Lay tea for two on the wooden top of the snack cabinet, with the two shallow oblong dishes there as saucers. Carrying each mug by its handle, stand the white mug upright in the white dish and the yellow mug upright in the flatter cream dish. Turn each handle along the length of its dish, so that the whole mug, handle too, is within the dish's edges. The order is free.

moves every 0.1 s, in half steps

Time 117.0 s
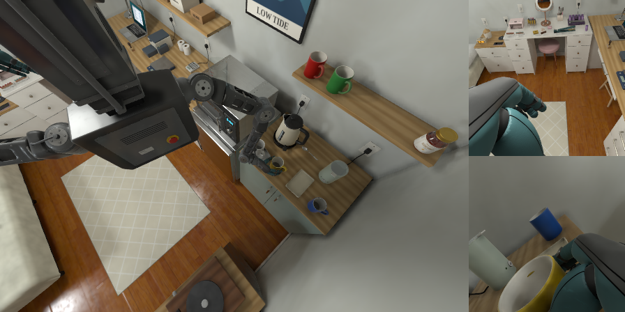C566 R563764351590533530531499405093t515492624i521600626m504600625r488600622e530671388 L305608390537590525586478454096t515512623i521394624m504394625r487393622e276615301

R494498499
R477492492
R458488486
R446482479500498500500
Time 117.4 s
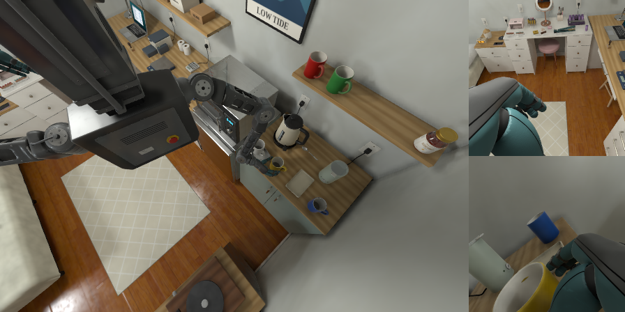C566 R558763349590533530531499405093t515493625i521601626m504601625r488601622e530671388 L305608390537590525586478454096t515512623i521394624m504394625r487393622e276615301

R450482477502494502500
R469488473506486503500
R491496471511480505500
R501500470511478505500
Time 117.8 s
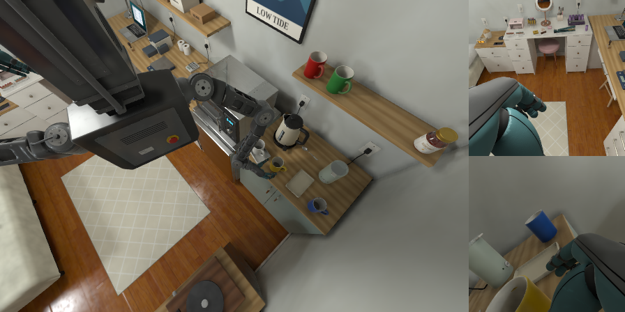C566 R552761344585534540541505409093t515493625i521601626m504601625r488601622e530672385 L305608390537590525586478454096t515512623i521394624m504394625r487393622e276615301

R506502475511478505500
R504502480508482503500
R503500486506488501500
hold
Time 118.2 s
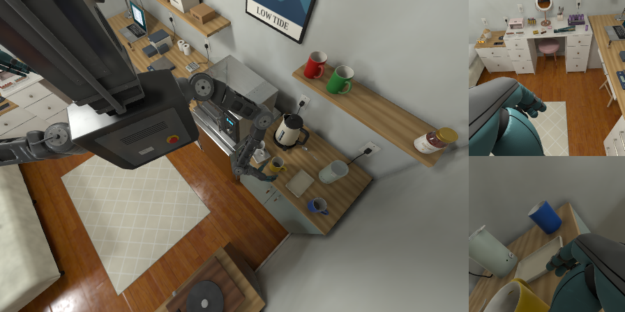C566 R553761341579533551550511414093t515493625i521601626m504601625r488601622e529674380 L305608390537590525586478454096t515512623i521394624m504394625r487393622e276615301

hold
hold
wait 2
R500502502
hold
